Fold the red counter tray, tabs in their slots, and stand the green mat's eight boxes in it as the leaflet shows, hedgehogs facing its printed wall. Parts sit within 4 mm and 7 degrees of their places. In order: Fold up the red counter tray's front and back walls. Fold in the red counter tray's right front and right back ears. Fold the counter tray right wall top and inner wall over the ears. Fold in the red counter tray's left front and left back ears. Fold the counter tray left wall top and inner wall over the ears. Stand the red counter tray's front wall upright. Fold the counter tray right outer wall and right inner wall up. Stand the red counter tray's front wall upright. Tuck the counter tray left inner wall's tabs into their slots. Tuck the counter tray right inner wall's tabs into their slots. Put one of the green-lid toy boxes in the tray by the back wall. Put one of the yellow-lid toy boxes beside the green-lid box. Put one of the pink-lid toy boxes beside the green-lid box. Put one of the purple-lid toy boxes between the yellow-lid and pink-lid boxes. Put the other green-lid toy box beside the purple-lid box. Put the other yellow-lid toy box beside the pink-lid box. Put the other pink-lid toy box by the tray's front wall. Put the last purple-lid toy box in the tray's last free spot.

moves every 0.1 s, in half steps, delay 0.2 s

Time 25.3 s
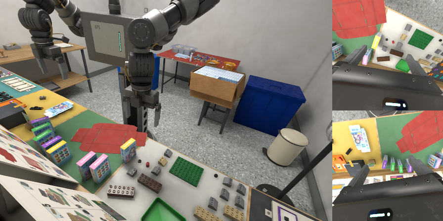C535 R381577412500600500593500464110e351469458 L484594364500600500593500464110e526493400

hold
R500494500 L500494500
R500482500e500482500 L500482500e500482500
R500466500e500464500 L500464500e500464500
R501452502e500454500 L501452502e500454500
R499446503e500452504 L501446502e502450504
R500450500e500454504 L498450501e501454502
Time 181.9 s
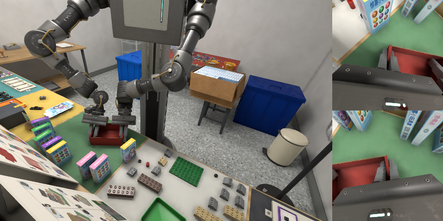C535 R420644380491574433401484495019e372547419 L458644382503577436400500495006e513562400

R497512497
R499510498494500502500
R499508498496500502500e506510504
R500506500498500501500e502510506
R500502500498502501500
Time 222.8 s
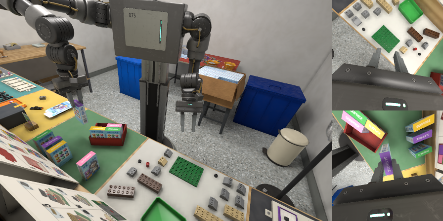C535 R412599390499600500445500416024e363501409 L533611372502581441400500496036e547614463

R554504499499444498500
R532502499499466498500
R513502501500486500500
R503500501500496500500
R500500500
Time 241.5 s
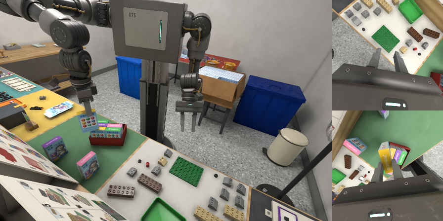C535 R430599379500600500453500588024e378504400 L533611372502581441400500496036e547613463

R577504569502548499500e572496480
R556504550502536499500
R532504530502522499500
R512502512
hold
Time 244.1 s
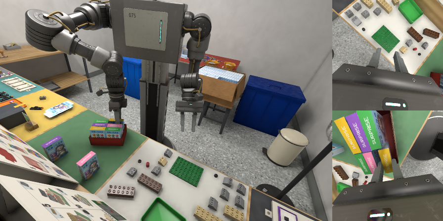C535 R450627399501599485496515599024e399528393 L533611372502581441400500496036e547614463

hold
R498500501498500501500
R494494501485500500500
R488486498474500500500
R492486491473500498500
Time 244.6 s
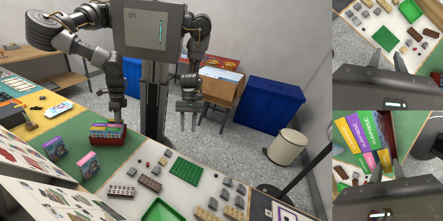C535 R450627399501599485496515599030e399528393 L533611372502581441400500496036e547614463

R494486485484500498500
R497474488504500500500
R499460492520500502500
R501468497518500501500
hold
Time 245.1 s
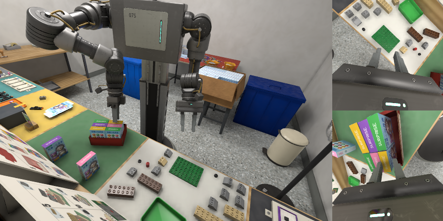C535 R448622397501596471496529596030e400525393 L533611372502581441400500496036e547614463

hold
hold
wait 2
R498500501
hold
hold
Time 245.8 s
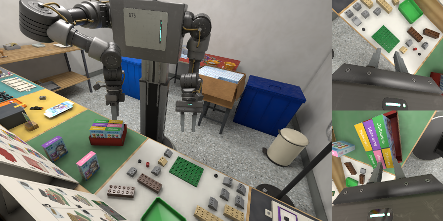C535 R448618396501598479496521598030e398521393 L533611372502581441400500496036e547614463

hold
R490500456506512499540e480492504
R480500413510524498540e466488506
R475500391512528497540e470492506
R477502395512526497540e486498502
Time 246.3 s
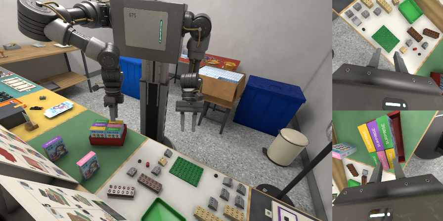C535 R447618390500598481501519598030e396520393 L533611372502581441400499496036e547614463

R479500394510528498538
R480498396510528498500
R480498396510528498500
R478500396509528496500
R480500406507524497500
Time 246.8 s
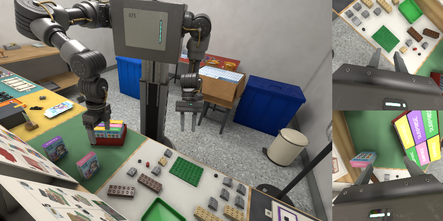C535 R441619362499600493527507596086e394520394 L533611372502581441400500496036e547614463

R482500423506520499500
R489500444504514500500
R494500466503510501500
R497500482
R499500492498502501500
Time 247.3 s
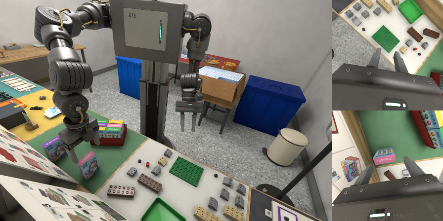C535 R436619342500600500544500590086e409524392 L533611372502581441400500496036e547614463

R498500496
hold
hold
hold
R498516501
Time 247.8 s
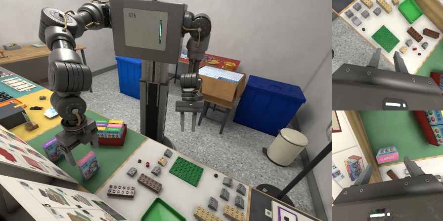C535 R436619340500600500545500589086e412525392 L533611372502581441400500496036e547614463

R496532500
R496538502
R500534500
R500532500
R500526500
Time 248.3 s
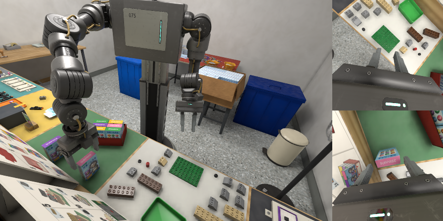C535 R436625340500600500545500589086e413529392 L533611372502581441400500496036e547614463

R500516500
R500506500
hold
R500500500
hold
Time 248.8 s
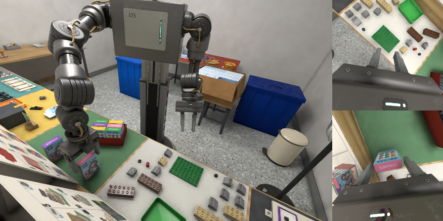C535 R436630340500600500545500589086e416534393 L533611372502581441400500496036e547614463

hold
R500500500500500500497
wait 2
R500500500500500500497
hold
R500498500500500500497
hold
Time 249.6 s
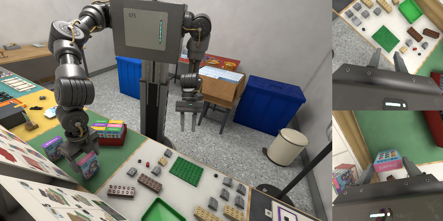C535 R436630340500600500545500589080e416534393 L533611372502581441400500496036e547614463

R500500500500500500497
hold
R500500500500500500497
hold
R498500501500500500497
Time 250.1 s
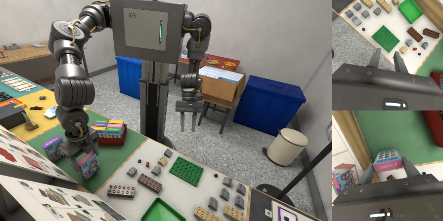C535 R436630340500600500545500589074e416534393 L533611372502581441400500496036e547614463

hold
R500500500500500500497
hold
R501500502500500500497
hold
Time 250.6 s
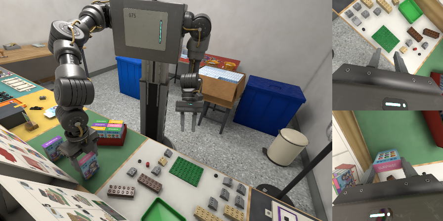C535 R436629340500600500545500589067e416534393 L533611372502581441400500496036e547614463

R500500500500500500497
R500496500
R500480500500500500497
R500462500e485464495
R500446500
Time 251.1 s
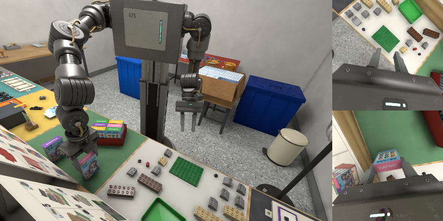C535 R436629340500600500545500589066e416534393 L533611372502581441400500496036e547614463

R499434503502498499500
R498416512502488499500
R498406527500476500500
R495420554500450500500
R493446581500424500500e426426516
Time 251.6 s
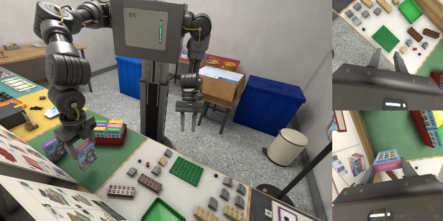C535 R436612342500600500540500592066e410521392 L533611372502581441400500496036e547614463

R492472595502410499500
R492490599502408499500
R492500599502406499500
R492502599502406499500
R492500599503406501500
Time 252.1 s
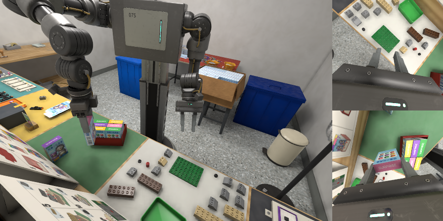C535 R434601363500600499470501595066e392504396 L533611372502581441400500496036e547614463

R493500601503406501500e473474514
R493500601502408499500e481476512
R494502598502410499500e487480510
R494504587502418499500e490494507
R494506572502432499500e493500503
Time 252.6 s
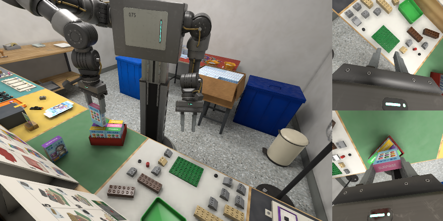C535 R432601390500600499408500540066e383498400 L533611372502581441400500496036e547613463

R496504547502456499500
R499502522500478500500
hold
R501502502501498502500
hold
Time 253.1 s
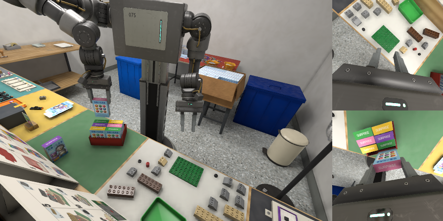C535 R431602403500600500400500496066e381497401 L533611372502581441400500496036e547613463

hold
R500522500497500499500
R499544498496500500500
R498552494496500500500
R499548492496500500500
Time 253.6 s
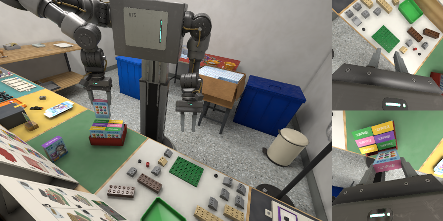C535 R431606403500600499400500496066e382498400 L533611372502581441400500496036e547613463

R500544496496500500500
R500542500
R500548500502500499500
R497554499504500500500
R495552498506500499500
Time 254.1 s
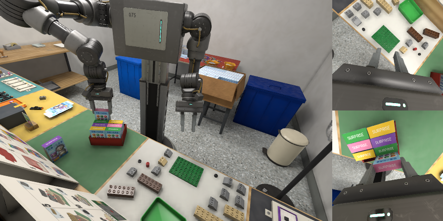C535 R431618402500600496400500495066e383510398 L533611372502581441400500496036e547613463

R497544499504500500500e488550503
R500526500e489542505
R500512500e494520502
hold
hold
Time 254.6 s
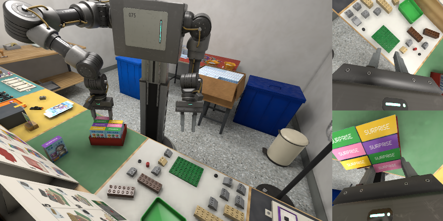C535 R430629402500600500400500496066e381523398 L533611372502581441400500496036e547614463

hold
hold
R500502500500500500516
hold
hold
hold
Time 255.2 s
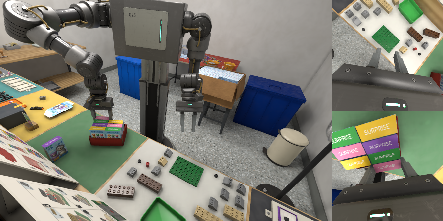C535 R430629402500600500400500496068e381523398 L533611372502581441400500496036e547613463

R500496500
R500480500
R499464498500502500500
R490452487500506500500
R474450470500510500500
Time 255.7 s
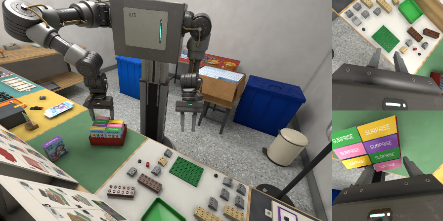C535 R430627401500600500400500496082e381522398 L533611372502581441400500496036e547613463

R451468445502520499500
R430488421502528499500
R420500408500534500500e457490522
R419500406500534500500
R422500407500532500500
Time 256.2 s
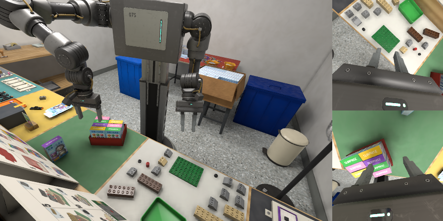C535 R418618388500600500401500513082e372514402 L533611372502581441400500496036e547613463

R422498409498532501500
R428500418498530501500
R441500432498526501500
R457500451498518501500
R477498471499510503500
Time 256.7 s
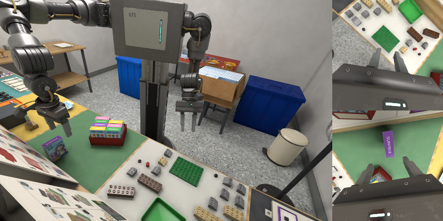C535 R398619365501600500409500541082e367515405 L533611372502581441400500496036e547613463

R489498485501506502500
R495500493
hold
hold
hold
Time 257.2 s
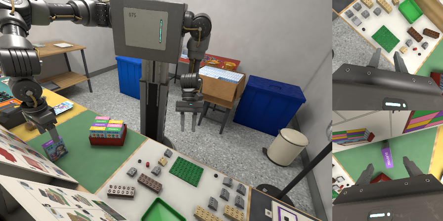C535 R393618359500600501412500548082e368516404 L533611372502581441400500496036e547613463

hold
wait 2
R500516500500500500461
R500530500
R500536500
R500530500
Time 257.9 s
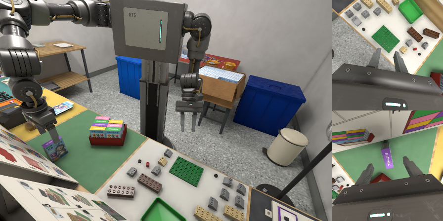C535 R393620359500600500412500548081e369517404 L533611372502581441400500496036e547613463

R500518500
hold
hold
hold
hold
R500500500500500500497
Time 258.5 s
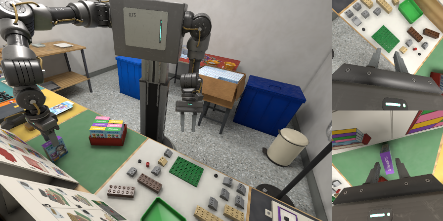C535 R393626359500600500412500548043e370521403 L533611372502581441400500496036e547613463

hold
R500498500500500500497
hold
R500500500500500500497
hold
R501500502500500500497
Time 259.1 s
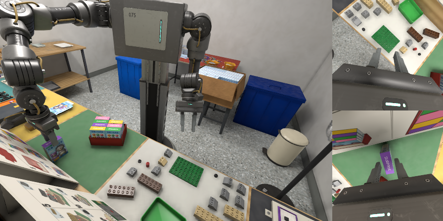C535 R393626358500600500412500548038e370521403 L533611372502581441400500496036e547613463

hold
R500500500500500500497
hold
R500500500500500500497
hold
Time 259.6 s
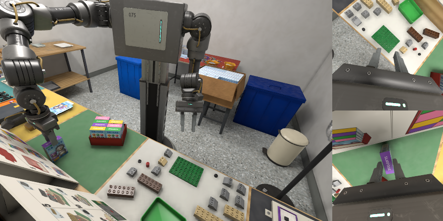C535 R393626359500600500412500548029e370521403 L533611372502581441400500496036e547613463

R500498500500500500497
hold
R500500500500500500497
hold
R500498500500500500497
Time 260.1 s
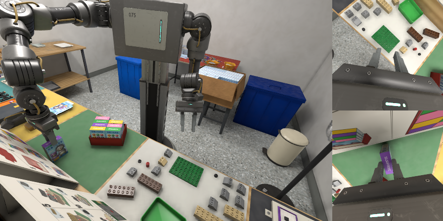C535 R393626359500600500412500548024e370521403 L533611372502581441400500496036e547613463

R500480500e497482499
R500462500e494466501
R500446500498500501497
R503434503500498500500
R510416509500488500500
R523406518500474500500
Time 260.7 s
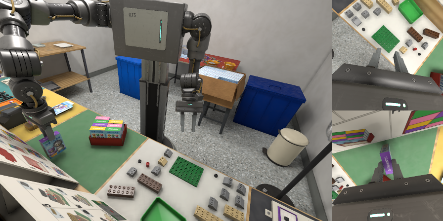C535 R393617359500600500412500547024e369516404 L533611372502581441400500496036e547613463

R549420538500448500500
R572446556502424499500
R583474567502410499500e523456497
R585490568502406499500
R586498570502406499500
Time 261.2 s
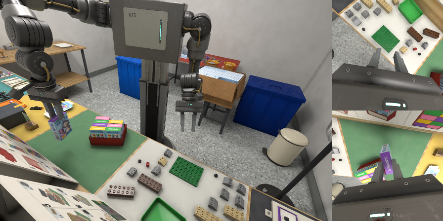C535 R405598368500600499400500505024e367500407 L533611372502581441400500496036e547613463

R586500570500406500500
R586500570500406500500
R586500570502406499500e564484477
R586502570502406499500e570488477
R585502568502408499500e579490477
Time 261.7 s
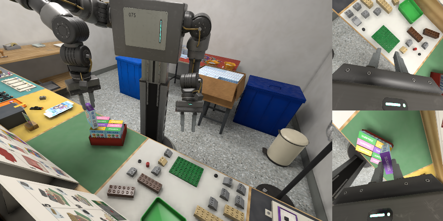C535 R427598386500600499431499427024e378494403 L533611372502581441400500496036e547613463

R576502561502418499500
R562504550500432500500
R540504533500456500500
R520502517502476499500
hold
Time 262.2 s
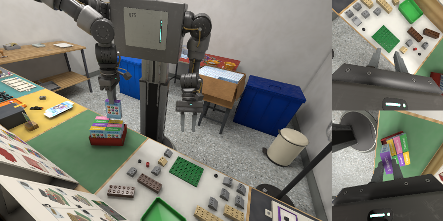C535 R447599402499600500498500400024e397492397 L533611372502581441400500496036e547613463

R501502502
hold
hold
R500520500497500499500
R500542500496500500500
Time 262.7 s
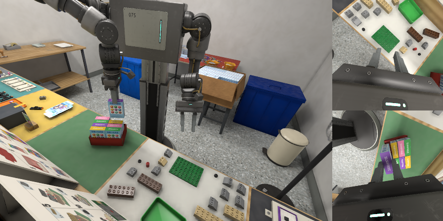C535 R448599403500600500504500400024e400492397 L533611372502581441400500496036e547613463

R497550497494500501500
R493546494494500501500
R494542496
R497540499
R500544500502500499500
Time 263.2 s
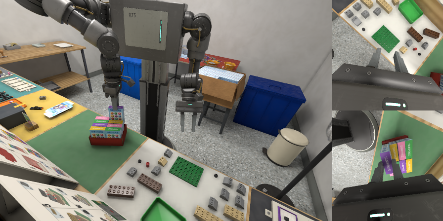C535 R448609402500600496504496400024e401500394 L533611372502581441400500496036e547613463

R500548500504500500500e504538494
R501548497504500500500
R501540497504500500500
R499524498
R500510500
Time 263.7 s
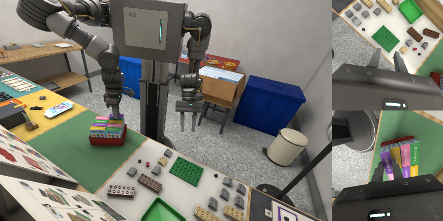C535 R448622402500600499504499400024e402511393 L533611372502581441400500496036e547613463

R500502500
hold
hold
R500500500500500500506
hold
hold
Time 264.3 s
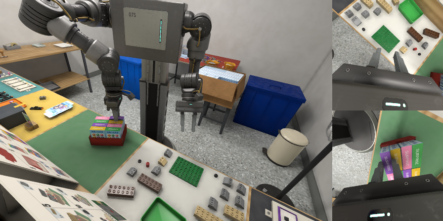C535 R448624402500600500504500400024e402514392 L533611372502581441400500496036e547613463

hold
R498486501
R491460499
R468448496
R430456495
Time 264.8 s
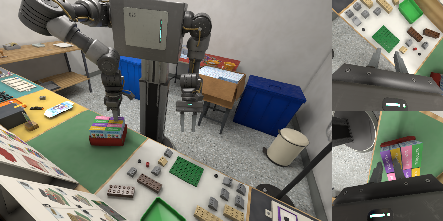C535 R447623402500600500504500400030e402513393 L533611372502581441400500496036e547613463

R404470493e393476530
R392476491e378490541
R392476491e388486548
R396476490e389490556
R403476491e395498560
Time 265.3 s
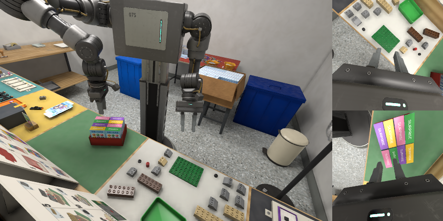C535 R429612400500600500504500400030e381505399 L533611372502581441400499496036e547613463

R414480493
R432484494
R455490495
R475494498
R488496498
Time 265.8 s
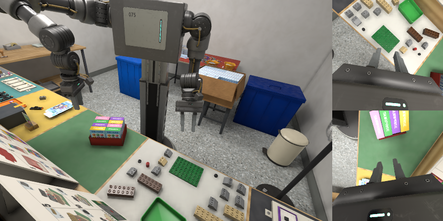C535 R405607398500600500504500400030e357503413 L532611372502581441400500496036e547613463

hold
hold
hold
hold
hold
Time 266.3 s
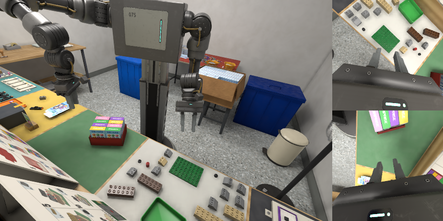C535 R401606398500600500504500400030e354502415 L533611372502581441400500496036e547613463

hold
hold
hold
hold
hold
